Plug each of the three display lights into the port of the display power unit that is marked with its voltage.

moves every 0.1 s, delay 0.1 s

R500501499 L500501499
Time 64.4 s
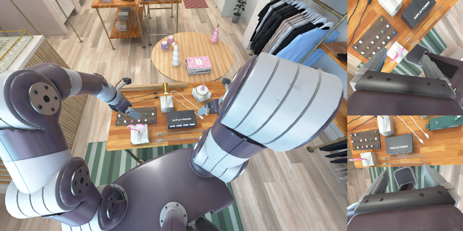C559 R540632334478593531597516521094e526532274 L449640341532594514563490423094e438542282

B498498500
B491491501
B482483501
B474474502
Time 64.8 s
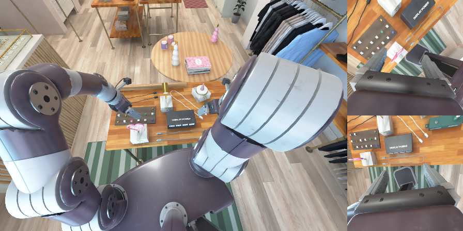C559 R541632334479593531597515521094e527532274 L449641341532594513563489423094e439542282

B466466502
B460460503
B456456503
B454454503
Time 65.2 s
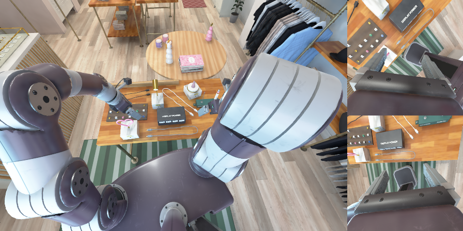C559 R541632334478593531597516521094e523532275 L449640341532594514563490423094e435542283

B453454503
B454455504
B456456504
B461461503
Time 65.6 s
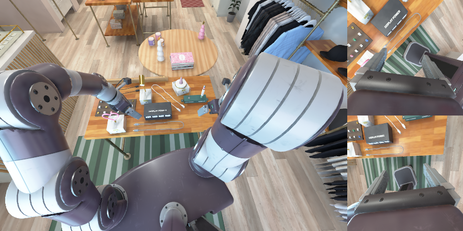C559 R540632334478593531597516521094e522532276 L449640341532594514563490423094e435542283

B467467502
B474474501
B482482501
B491491501
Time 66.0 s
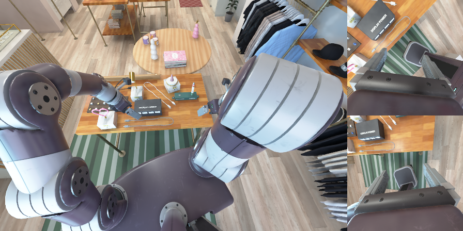C559 R539632334478592531596516521094e523532275 L448640341531594514563490423094e435542283

hold
hold
hold
hold
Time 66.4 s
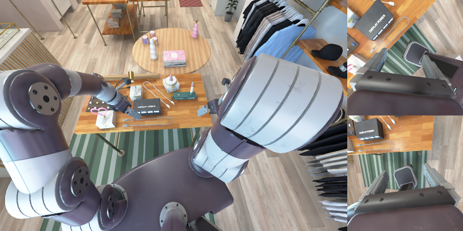C559 R540632334478593531597516521094e526532274 L449640341532594514563490423094e438542282

hold
hold
hold
hold
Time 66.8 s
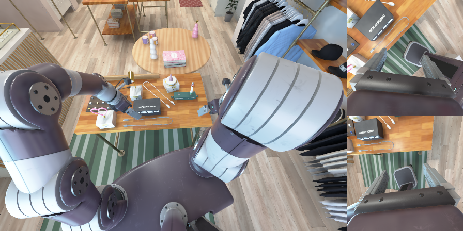C559 R540632334478593531597516521094e525532275 L449640341532594514563490423094e438542282

L498502501501497500460
L496504502501493500460
L495507503502489499460
L494510504503486499484
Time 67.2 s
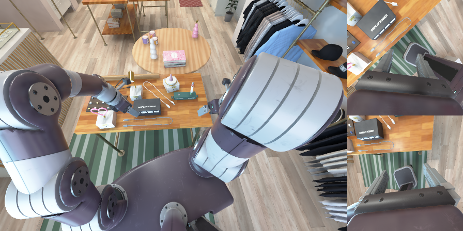C559 R540632334478593531597516521094e526532274 L448641342531594517568491427054e438542282

L492512505504483500500
L491513506504482500500
L491514506504481500500
L491515506504481500500
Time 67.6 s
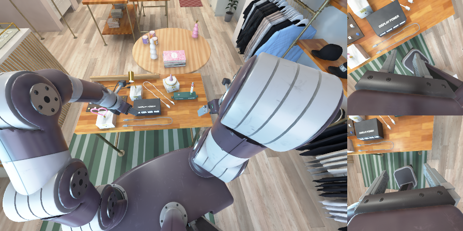C559 R540632334478593531597516521094e526532274 L445646345526592528583493445045e437543282

L490515505504481501500
L490515505504481501500
L491515505505481501500
L491515505505481501500
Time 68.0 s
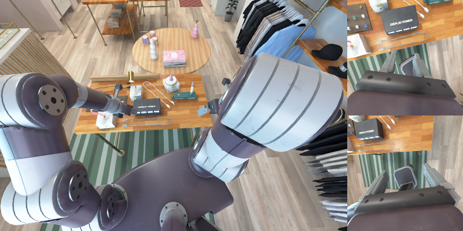C559 R540632334478593531597516521094e526532274 L441652347516591539595496470045e438545283

L490515504504482501500
L490515504504482501500
L490515504504481502500
L490515504504481502500
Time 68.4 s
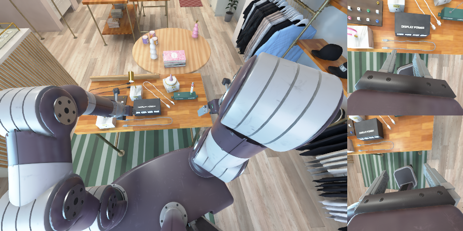C559 R540632334478593531597516521094e526532274 L437657350504588546600499493045e439551283

L490515504504481502500
L490515504504481502500
L489515504504481502500
L490515504504482502500
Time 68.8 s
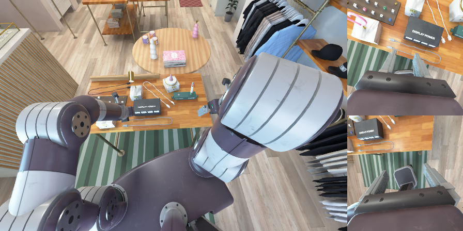C559 R540632334478593531597516521094e526532274 L432664352486585550597501525045e442560281

L490515503504482502500
L490515503504481502500
L489515503504481502500
L489515503504481503500
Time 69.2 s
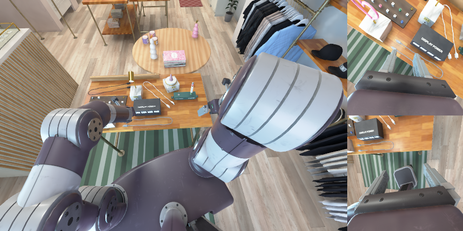C559 R540632334478593531597516521094e526532274 L428670354470582549587502550045e444568283

L489515502503481503500
L490515502503482503500
L490514502503482503500
L490514502504482504500
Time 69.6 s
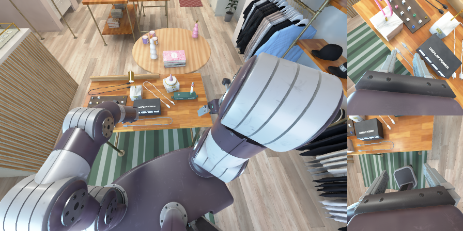C559 R540632334478593531597516521094e525532274 L423675355454579542570502571045e447576288

L490515502504481504500
L490515501503481504500
L490515501502482503500
L490515501502482504500
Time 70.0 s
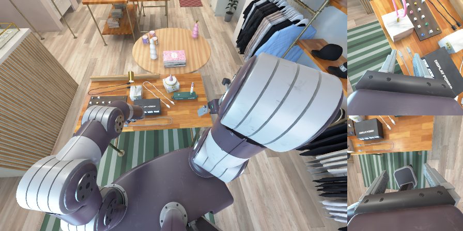C559 R540632334478593531597516521094e525532274 L419681356440574531547502588045e450584295

L490515500503482504500
L490515500503481504500
L490516500502481504500
L491517501501482504500
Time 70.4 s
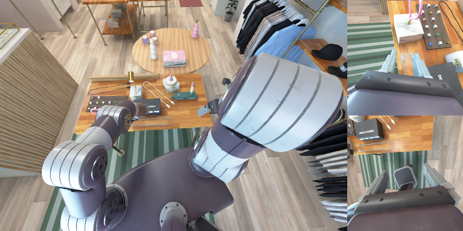C559 R540632334478593531597516521094e525532274 L415687357430569515522501598045e451594303

L491516501501485504500
L492514501501487504500
L493513501501490503500
L495512501501493502500
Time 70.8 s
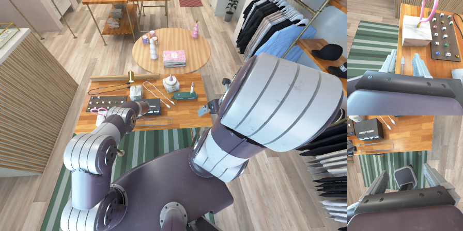C559 R540632334478593531597516521094e525532274 L411693357424565499499501600045e451607309

L497507500
L499503499
hold
hold
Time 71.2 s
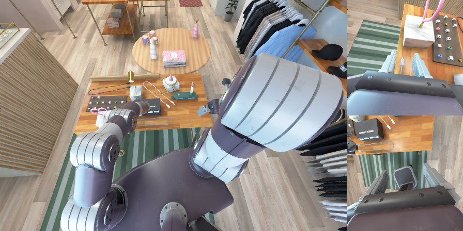C559 R540632334478593531597516521094e526532274 L410696357423564496495500600045e451612311

hold
hold
L499501499
hold
hold
L500501499
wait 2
L500507499500499500487
L500515499
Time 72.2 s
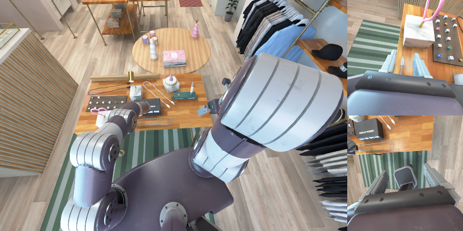C559 R540632334478593531597516521094e526532274 L410696357423564497496500600045e451612311

L500523499500499500500
L500528501501498500500
L501528500
L501525500
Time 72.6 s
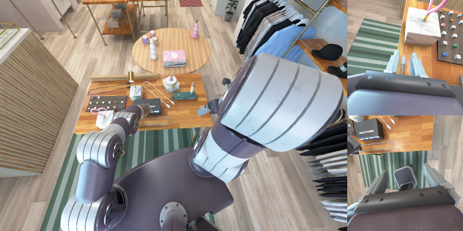C559 R540632334478593531597516521094e525532274 L410704358423564495493500600032e451620312

L500519500500500499500
L500515499
L500512499
L500510500
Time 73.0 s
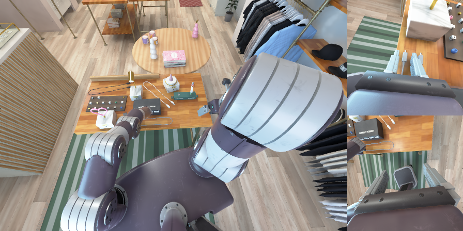C559 R540632334478593531597516521094e525532274 L411712358424564494492500600032e451628312

L500509499
L500508500
L500511499
L499513499
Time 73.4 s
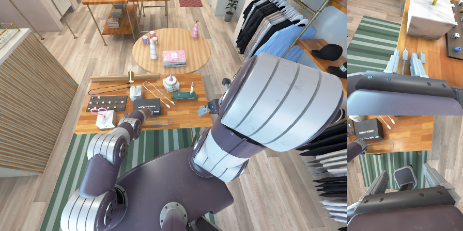C559 R540632334478593531597516521094e525532275 L410715358423564494492500600033e451632313

hold
L499514499501500498467
hold
hold
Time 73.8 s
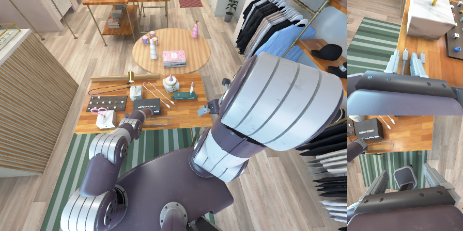C559 R540632335478592531597516521094e525532276 L410715359422563494492500600032e451633313

hold
hold
hold
hold
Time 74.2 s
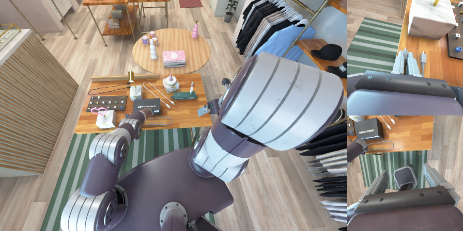C559 R540632335478592531597516521094e525532276 L410714359422562493492500600012e451633314

R489504507500497500460 L497504503501502497500
R478507510500494500460 L496493503500503496500
R467511512500491500460 L492478502499506495500
R461515511501489501500 L490463498498509495500
R454518511502487502500 L487457494498512493500
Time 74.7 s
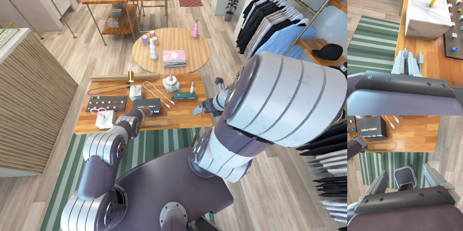C559 R533634336476593529595515528094e528532275 L410711357425566497497501600012e450624311

R451519511503486502500 L484457492497514492500
R448521513503485502480 L482459493496516492500
R447522514503485502500 L481463494495517493500
R447523514503486502500 L481466494495517493500
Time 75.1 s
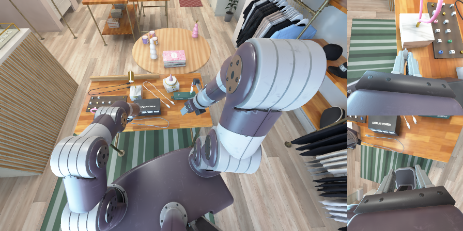C559 R514642343470592525587516546051e530534288 L404693356433574509517504598012e443599306

R448522514503486503500 L480469494496516493500
R449521512503486503500 L480472494497516493500
R448521512504487503500 L480474494497517494500
R448521511504488503500 L479477496498518494500
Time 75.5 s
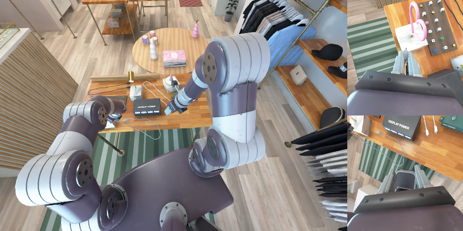C559 R492651349463591521576516563050e524541302 L396680353445581520541506591012e436582297

R447521511504488503500 L478481496499518494500
R447521511505488503500 L478486497500517494500
R447521511505489504500 L479490497500517495500
R448520510505490504500 L480496496501518496500
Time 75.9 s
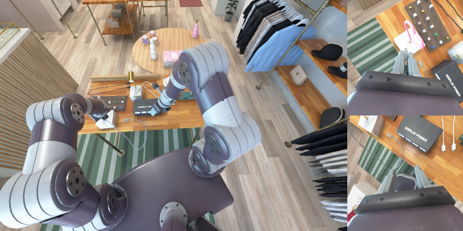C559 R471660354458589519563514576050e513551312 L388671352459586531564503577012e427571292

R447519509505490505500 L481502495503518496500
R447518509506491505500 L484510494505518497500
R447519509506491505500 L487516492506518498500
R447519508506491506500 L491524489507517500500
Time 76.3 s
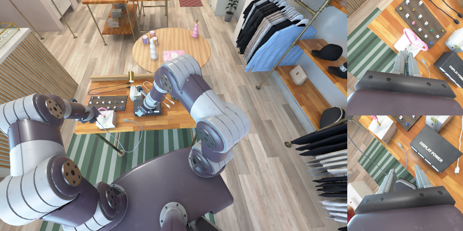C559 R449668359451585518551512585050e502563317 L380671350474587543581496558012e417568289

R446518508506491506500 L496531486508516502500
R446517508507492506500 L501536483510516505500
R447517509507493507500 L505540482511515506500
R447517508506493507500 L508544482511514506500e491540488
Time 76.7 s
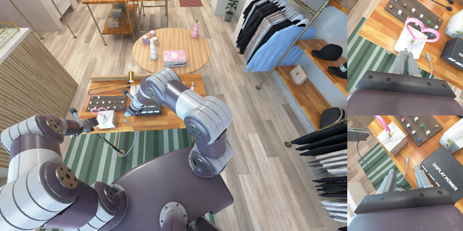C559 R429675362444581518541508591050e491577321 L377681346483582555592493539012e413582281

R447517508506493507500 L509546484511512507500
R446517508506493507500e487521502 L507544489510510507500e482536502
R447516508506493507500 L506537494509508505500
R453516507504495506500e485520505 L504529499506506503500e486526506
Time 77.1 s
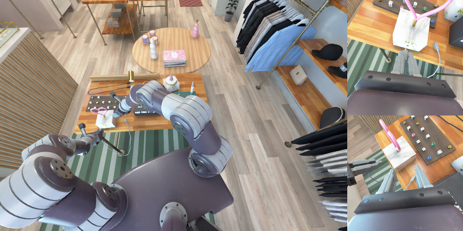C559 R404682366434573518530503595050e480592324 L380700340489569572598497518012e408599278

R462514505503496505500 L502521503503503502500
R471510503503497505500 L501511503
R479508502
R490504501
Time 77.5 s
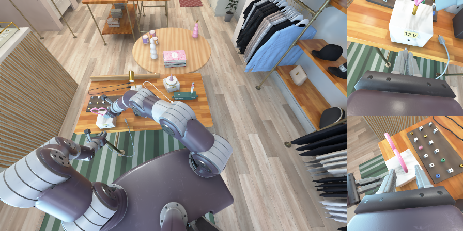C559 R387688368429568516523501597050e471605326 L381710340491564576599499513012e405609279

hold
R500500500
hold
hold
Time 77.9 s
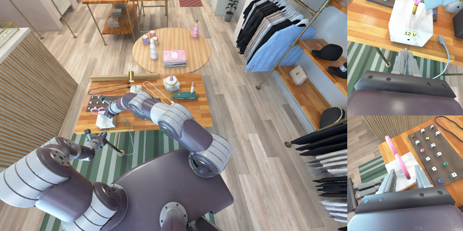C559 R384689368428567517523500597050e469608326 L381710340491564576599499513012e405609280

hold
hold
R502500499 L502500500
R503500499
